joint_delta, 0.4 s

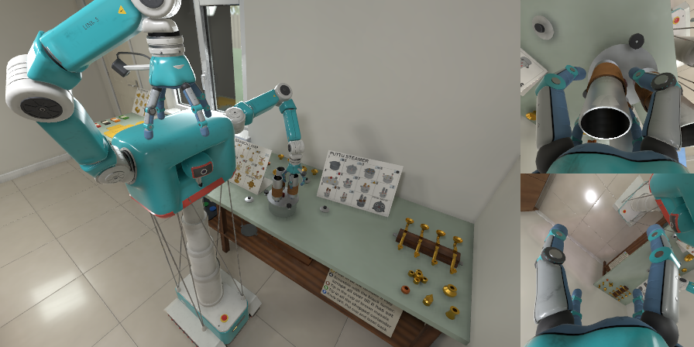R joints 150 55 -107 67 143 -116 -47, 365 -209 787, 0 0 -100, 0 100 0, 126, tips 0 -73 123, 72 0 123, 0 72 123, -72 0 123. L joints 67 101 -110 124 -104 46 -32, 265 478 206, 0 1 -100, 31 -95 -1, 80, tips 0 47 123, 46 0 123, 0 -46 123, -46 0 123. Torso joints 597. Base. Camera 784 -481 970, -51 66 -55, 79 61 0

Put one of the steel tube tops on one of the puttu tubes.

R499499500499500500500500t500500500i500500500m500500500r500500500 L565590567537614612413501t500500500i500500500m500499500r500500500 B500500500
